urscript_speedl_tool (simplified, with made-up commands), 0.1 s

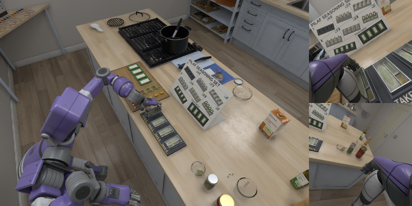R -125 783 194, 0 100 0, 100 0 0, 96, tips 15 -12 123, 21 106 124, 4 106 125, -13 107 122. L -13 995 784, 6 100 -4, -87 3 -50, 91, tips 14 6 124, 21 -100 125, 4 -101 125, -13 -100 122. Base. Camera 1953, 0 75 66, 100 0 0

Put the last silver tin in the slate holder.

right: speedl(in_tool([0.000, 0.000, 0.000, 0.00, 0.00, 0.00]), a=5)
right: rq_move(0)
right: set_thumb([0.000, 0.000, 0.000])
right: set_index([0.000, 0.000, 0.000])
right: set_middle([0.000, 0.000, 0.000])
right: set_ring([0.000, 0.000, 0.000])
left: speedl(in_tool([-0.005, 0.006, 0.015, 0.00, 0.00, 0.00]), a=5)
left: rq_move(52)
left: set_thumb([0.000, 0.000, 0.000])
left: set_index([0.000, 0.000, 0.000])
left: set_middle([0.000, 0.000, 0.000])
left: set_ring([0.000, 0.000, 0.000])
set_base([0.000, 0.000, 0.00])
